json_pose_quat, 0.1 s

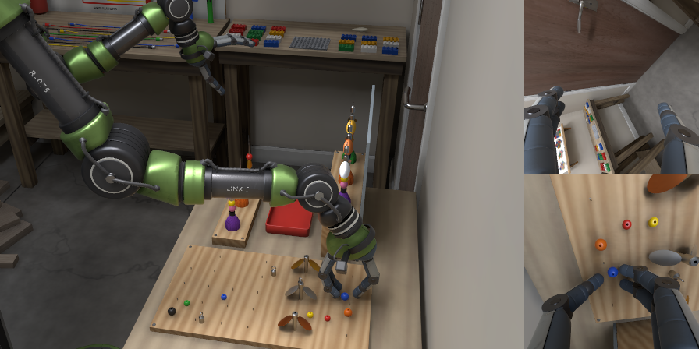R 608 -451 22, 0 0 -100, -78 62 0, 21, tips 0 -20 146, 12 19 147, -12 18 147. L 642 220 226, 83 0 -56, -56 0 -83, 126, tips 0 75 145, 12 -74 147, -12 -74 147. Base. Camera 126 -1176 826, 33 78 -53, 92 -40 -1
{"right": {"position": [0.608, -0.451, 0.022], "rotation": [0.002, 0.435, -0.901, -0.001], "gripper": 0.021, "thumb": [0.000, -0.020, 0.146], "index": [0.012, 0.019, 0.147], "middle": [-0.012, 0.018, 0.147]}, "left": {"position": [0.642, 0.220, 0.226], "rotation": [0.330, -0.625, 0.626, -0.331], "gripper": 0.126, "thumb": [0.000, 0.075, 0.145], "index": [0.012, -0.074, 0.147], "middle": [-0.012, -0.074, 0.147]}, "base": [0.000, 0.000, 0.000]}

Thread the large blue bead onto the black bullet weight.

{"right": {"position": [0.608, -0.451, 0.017], "rotation": [0.001, 0.434, -0.901, 0.000], "gripper": 0.022, "index": [0.012, 0.019, 0.146]}}
